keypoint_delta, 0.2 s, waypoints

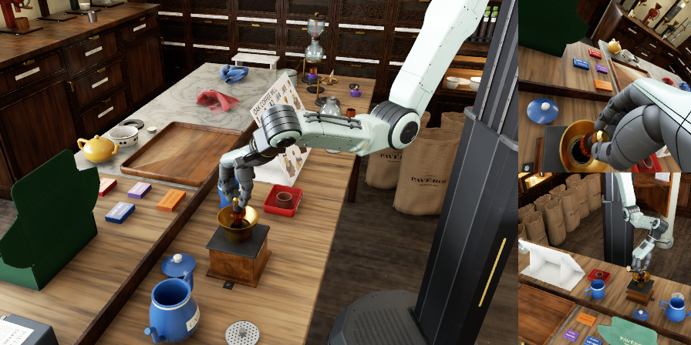R -52 597 871, -2 100 -1, -62 0 79, 17, tips 19 38 149, 31 73 150, 8 73 150, -13 52 68. Base. Camera 817, 0 52 86, 100 0 0

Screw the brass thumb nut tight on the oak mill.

R497500499487501512519501495t502515495i499492497m500495497r500500500 B500500500
